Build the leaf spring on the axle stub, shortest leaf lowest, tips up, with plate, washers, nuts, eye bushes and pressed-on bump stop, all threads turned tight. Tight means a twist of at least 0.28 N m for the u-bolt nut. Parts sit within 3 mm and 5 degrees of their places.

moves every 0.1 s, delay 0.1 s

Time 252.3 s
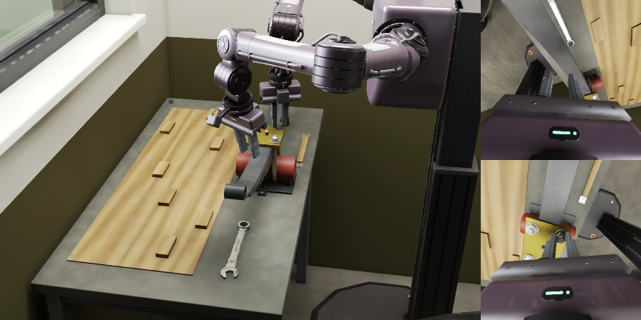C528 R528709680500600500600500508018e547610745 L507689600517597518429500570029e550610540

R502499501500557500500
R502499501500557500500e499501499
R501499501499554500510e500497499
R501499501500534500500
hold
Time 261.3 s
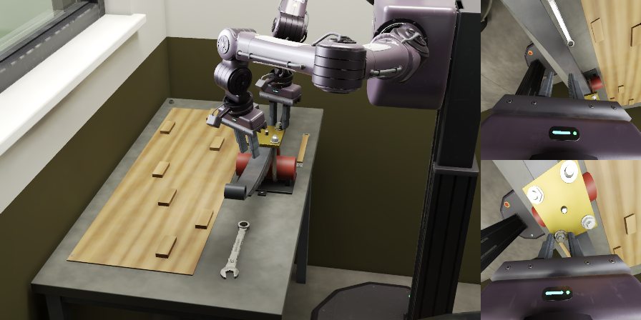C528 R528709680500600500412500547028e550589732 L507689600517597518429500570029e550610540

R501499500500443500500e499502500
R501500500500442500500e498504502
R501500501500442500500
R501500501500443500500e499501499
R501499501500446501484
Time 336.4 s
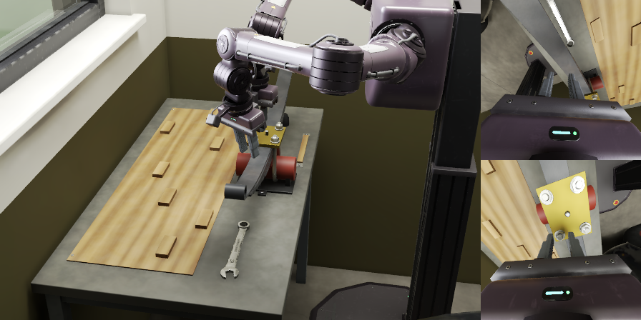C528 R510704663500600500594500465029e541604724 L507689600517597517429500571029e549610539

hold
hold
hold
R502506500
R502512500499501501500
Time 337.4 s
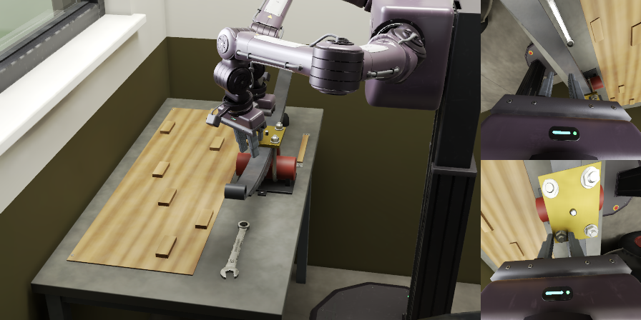C528 R509710661500600500596500471026e539607721 L507689601517597517429500571029e549610539

hold
hold
R501499502500502501500
R501499502500508501500
R501499502500515500500e499502499
R501499501500520500500
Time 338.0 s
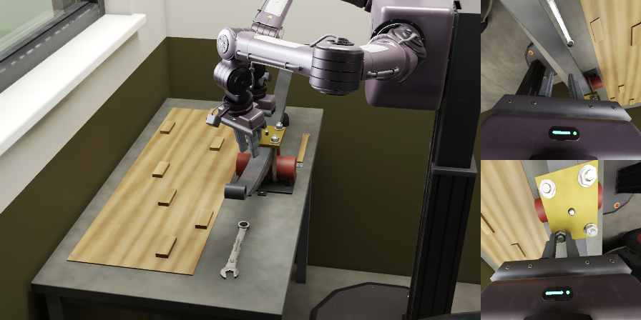C528 R509710661500600500594500465018e539608722 L507689600517597517429500571029e549610539

R501499501500520500500
R501499501500514500500
hold
hold
hold
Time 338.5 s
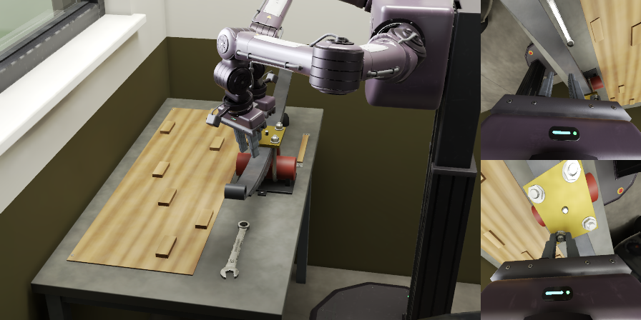C528 R509710661500600500585500447018e539609722 L507689601517597517429500571029e549610539

R501499501500502501511
hold
R501499501500502500500
hold
hold
hold
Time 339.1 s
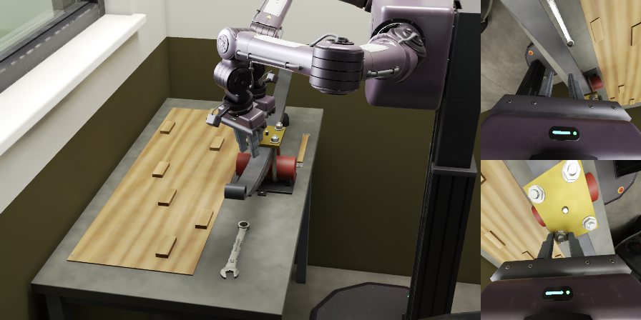C528 R509710661500600500584500446029e539609722 L507689601517597517429500571029e549610539

hold
hold
R502487502
R504477505499497501500
R511478515495487502500
R520484527491477502503e520487548
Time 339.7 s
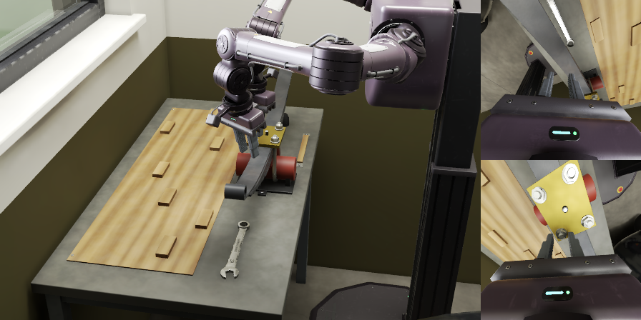C528 R509705662499600499585500447029e540607724 L507689600517597517429500571029e549610539

R523489534489473502500e526490555
R525492535488471502504
R525494533488471501500
R525496533489471500505
R525498533489471500500
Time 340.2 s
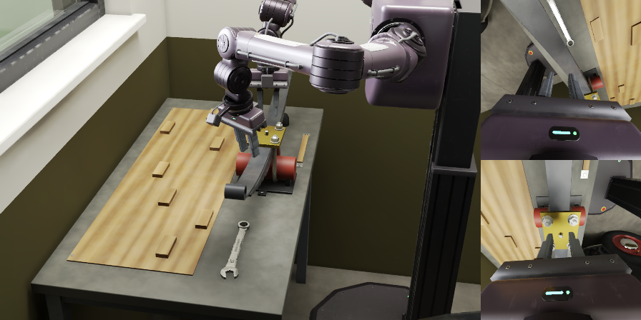C528 R521699679502598479600497494033e554603754 L507689601517597517429500571029e549610539

R526499534489471499500e533502530
R527501535489471497500e527501521
R528502535490471495500e519507516
R527503535490471494500e511511511
R527505536490471494500e505513507
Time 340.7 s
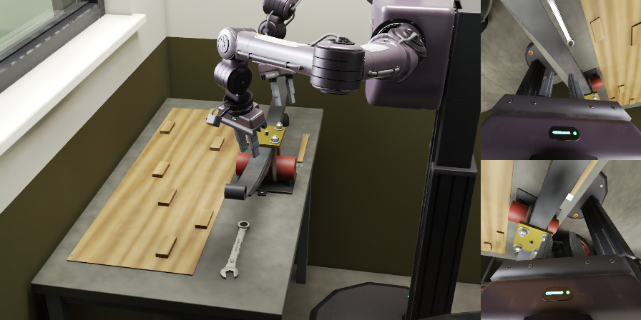C528 R534699698521591465588497547034e571605770 L507689601517597517429500571029e549610539

R527505535491471493500
R526504534492471492500
R524504532494471492500
R522503529494473492500
R517502524496479493500e478488479
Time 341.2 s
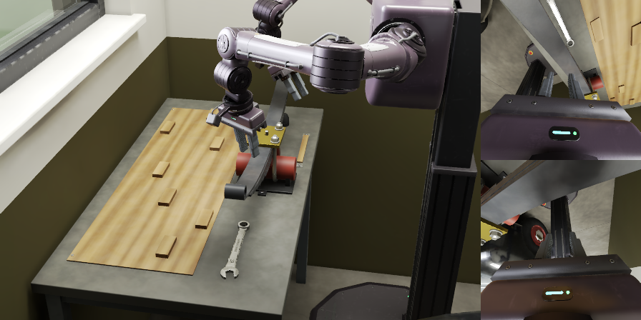C528 R548702717552580470551499586034e569606769 L507689601517597517429500571029e549610539

R512501517498485495500e482489481
R507500509499491498500
hold
hold
hold
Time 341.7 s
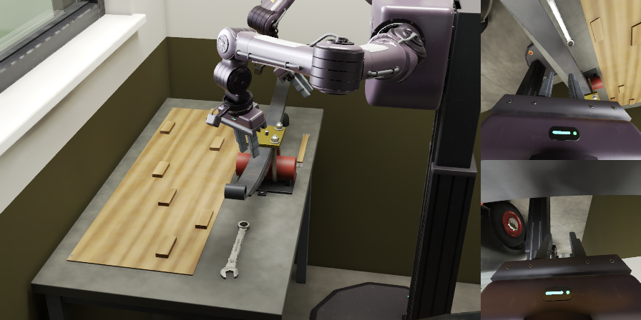C528 R553702725564574481529500596034e563602763 L507689601517597517429500571029e549610539

hold
hold
R501501500
hold
R501500500
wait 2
B502500500
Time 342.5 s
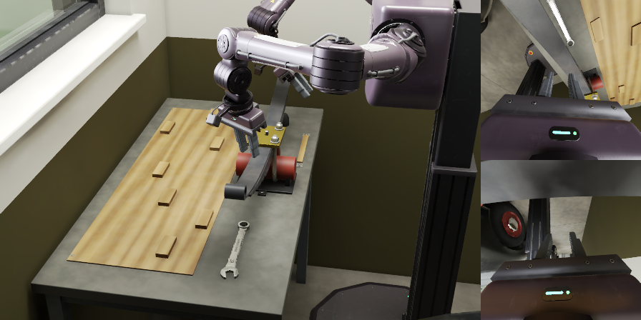C528 R553703725564574481529500596034e563603763 L507689601517597517429500571029e549610539

B510500500
B521500500
B531500500
B537500500
B541499500
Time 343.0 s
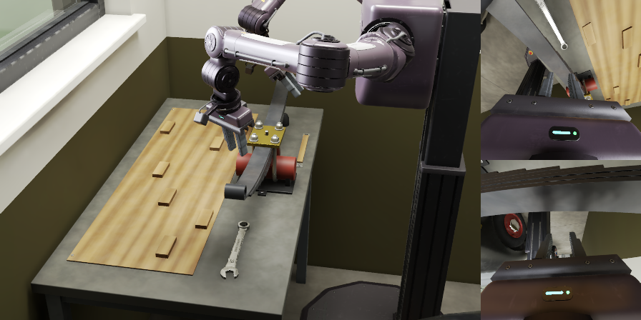C528 R543703726564575481529500596034e555603764 L497689602517597517429500571029e540610541

B542499501
B540500501
B534500500
R503499499 B526500500
B516500500
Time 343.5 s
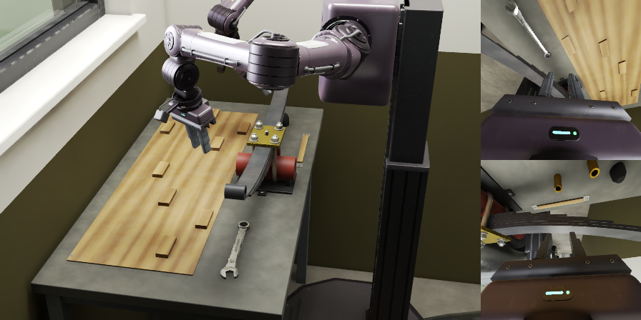C528 R522703731564574481529500596034e534602769 L476689607518597517429500571029e520610545

hold
hold
hold
hold
hold
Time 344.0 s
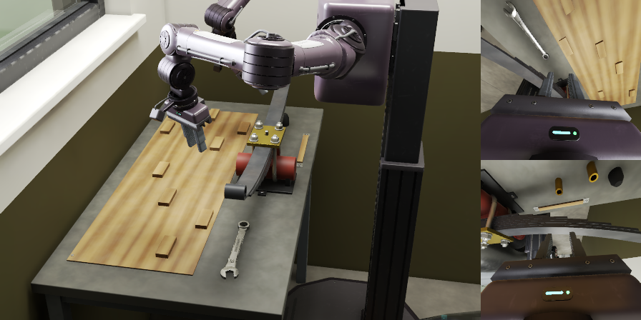C528 R520702731564575481528500596034e530602769 L475688607517597518429500571029e516611545

hold
hold
hold
hold
hold
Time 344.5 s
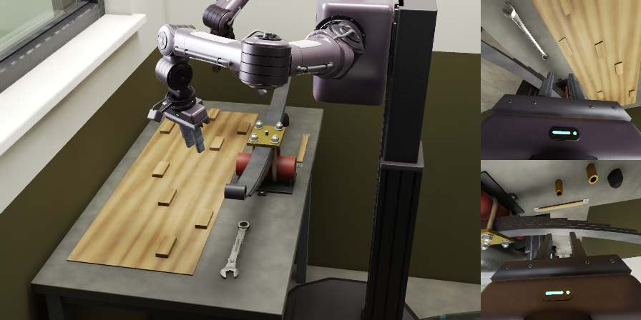C528 R519703731564574481529500596034e530603769 L474689607517597517429500571029e516610545

R496511500 L492507501500493500500
R490524499 L482515503501486499500
R490535499 L473522504502480499500
R495541500 L468526504502476499500
R505543500e490534499 L468527503502475499500
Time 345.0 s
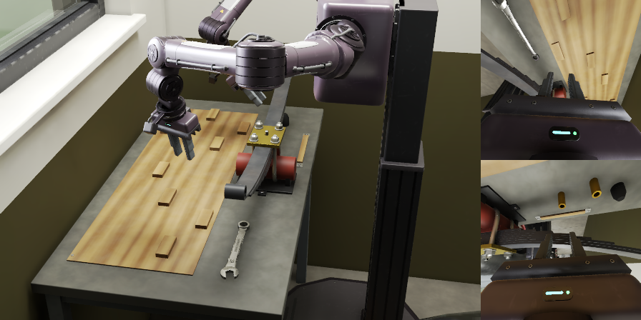C528 R516714730564574481528500596034e524608766 L464697608514596523415500552029e513612547

R512541501e497537504 L470524504502477500500
R513533502e500531505 L477519504501481501500
R509524502e499521501 L484513503501486501500
R505513501 L492506501501492500500
hold
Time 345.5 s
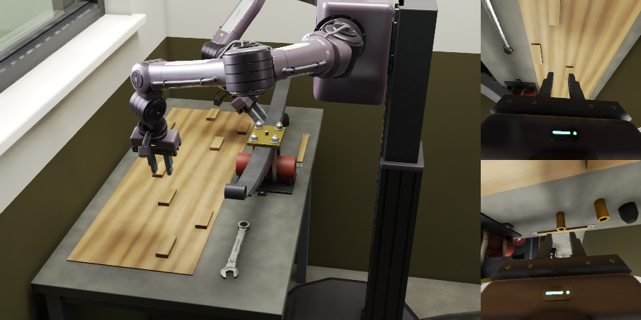C528 R520733731564574481528500596034e522624767 L451708609506596529402500519029e508616550

hold
hold
L501499501
hold
R501499501
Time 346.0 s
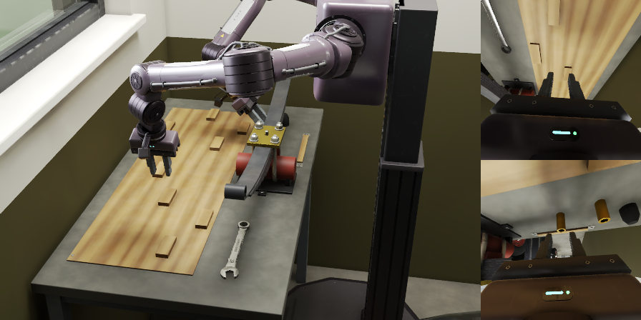C528 R520733731564575481528500596034e522625767 L451708609506595529402500518029e507617551

hold
hold
R501499500
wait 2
R508506498
R514513496e504514503
R516516496e504519505
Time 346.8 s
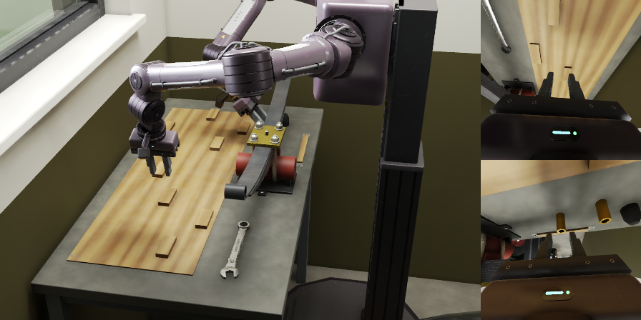C528 R522735730564574481528500596034e523625768 L451708609506595529402500518029e507617551

R515515497e503516503
R512511497
R509508498
R505504498
R502501499
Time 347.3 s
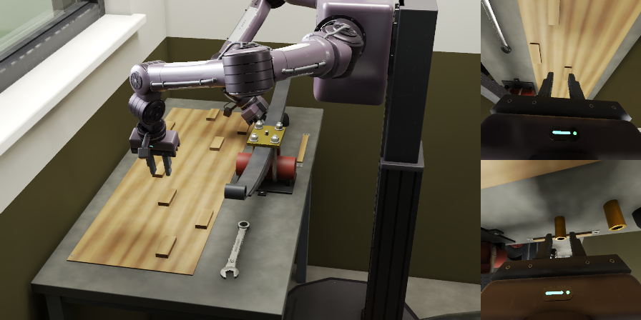C528 R528741729564574481528500596034e525632770 L451708609506595529402500518029e507617551

hold
R501500501500500500466
hold
R501499500
hold
hold
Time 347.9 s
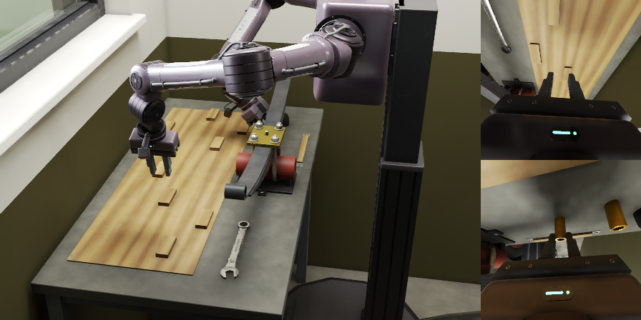C528 R528741729564574481529500596021e525632770 L451708609506595529402500518029e507617551

hold
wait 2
R497491502
R492483504
R486478505500502500500
R482475506501505501500
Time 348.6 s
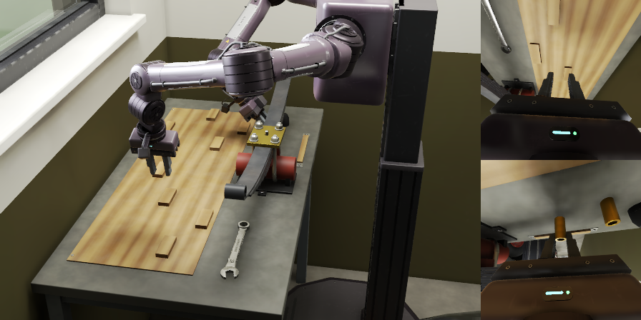C528 R525737730564574481529500596020e525630770 L451708609506595529402500518029e507617551

R479472507502514503500
R477470509503523506500
R476468510504528507500
R474467511505529507500
R473466512506529506500
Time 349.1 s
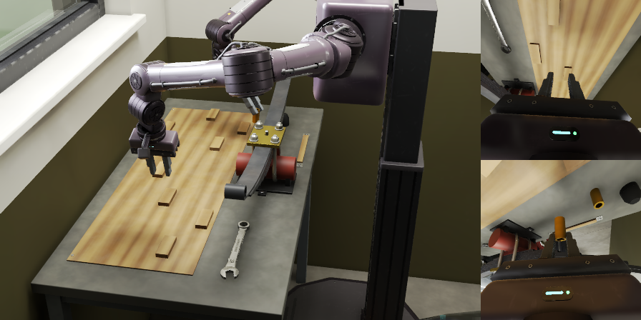C528 R512721734546581465562499579020e537622779 L451708609506595529402500518029e507617551

R472466512507530505500
R471465512507530505500e526490509
R471464513508529504500
R472464514508529503500
R473466514508530502500
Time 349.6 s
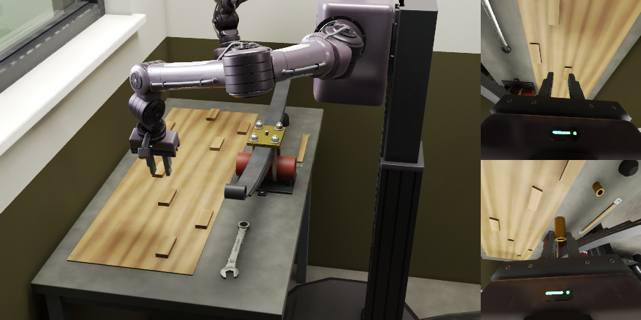C528 R496702741516590459594499533020e554618787 L451708609506596529402500518029e507617551

R475468514508529501500
R478471513508526501500
R482476510507521501500e497487497
R488483507505515500500e495485496
R495491503503508500500
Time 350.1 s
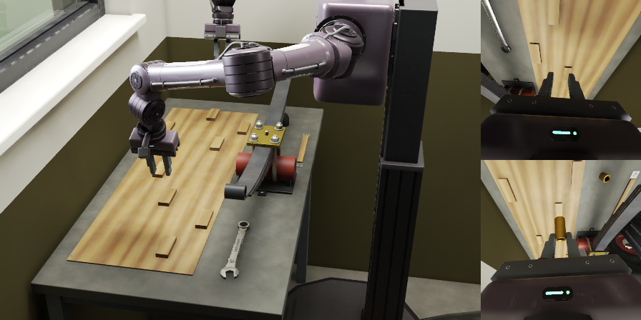C528 R483686747496595469599500486020e558614788 L451708609506595529402500518029e507617551

R500497501501503500500
R501499500
hold
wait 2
R502499499
R502499498
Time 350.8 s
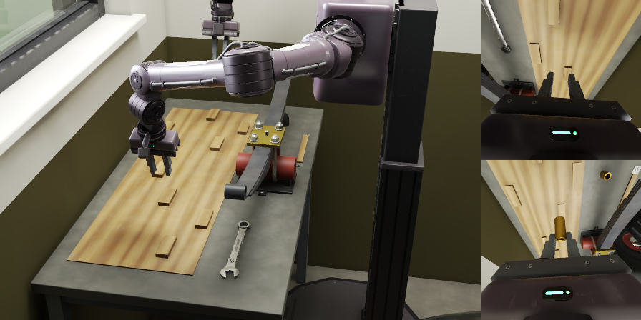C528 R482685748495596471598500482020e558612787 L451708609506596529402500518029e507617551

hold
hold
hold
B496500500
B484500500
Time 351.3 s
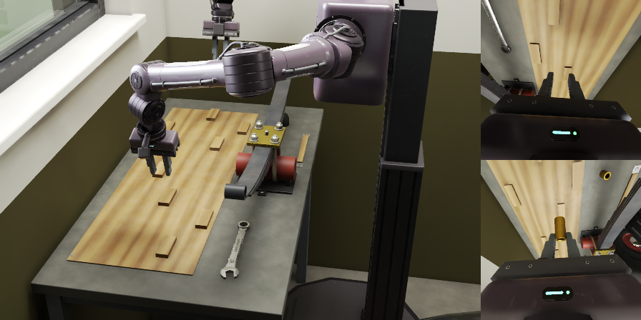C528 R482685748495596471598500482020e558612787 L451708609506596529402500518029e507617551

B469499500
L506496498500500501500 B455499499
B448499499
B447500499
B453499500
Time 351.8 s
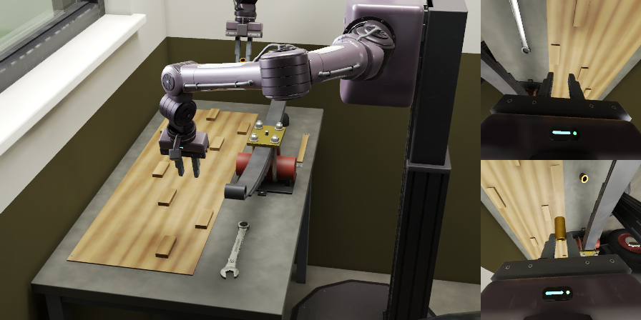C528 R504685744494596471598500481020e577612785 L472707606505596529402500519029e526617547

B464499500
B480500500
hold
hold
L499501500
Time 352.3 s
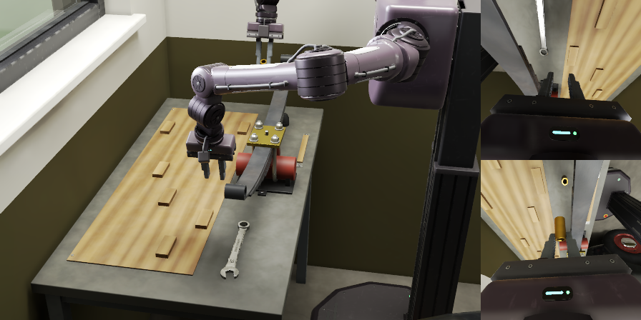C528 R516685742495596471598500481020e591611781 L484708604505596529402500519029e540617545

hold
hold
hold
hold
hold
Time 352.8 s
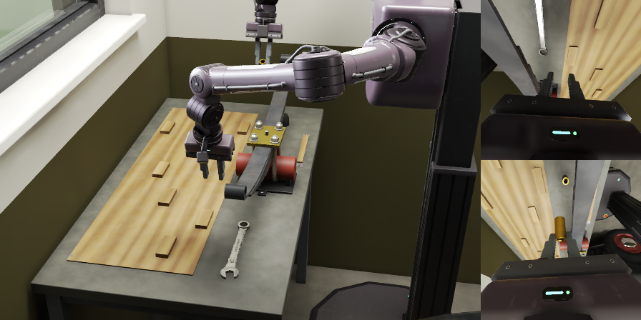C528 R516685742494596471598500481020e592612782 L484707603505596529402500519029e541617545

hold
hold
R500509492497495500500 L511492498500507500500
R499520483495490501500 L521483497499514501500
R497530476493486501500 L528477496498520501500
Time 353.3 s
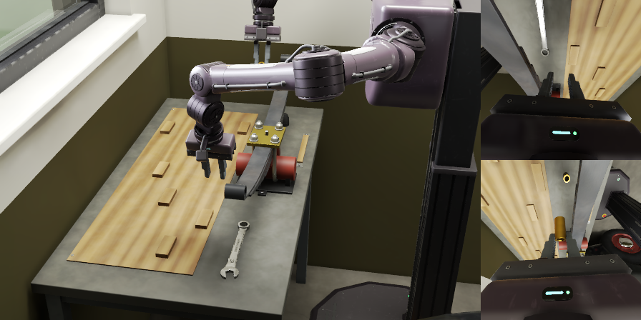C528 R515688740497595468599499487020e590612781 L487706603507596528403500526029e541617545

R495536473491484501500 L532473495498524501500
R494539471490483500500 L533472495498525500500
R494540470490483500500 L531474495498524500500
R494540470490483499500e461514482 L526479496499520500500
R495540470491483499500e459515477 L519485497499514500500
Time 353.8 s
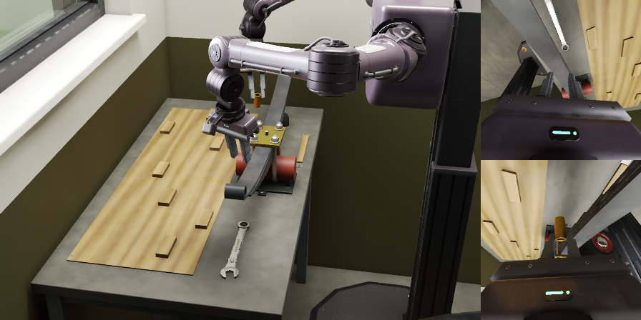C528 R512709724509588453598499518020e577618777 L503692601516597520423500564029e547612541

R495539470491483498500 L510492498499507500500
R496539471491483497500
R496537473491483497500
R497534476492485497500
R498528483495489498500
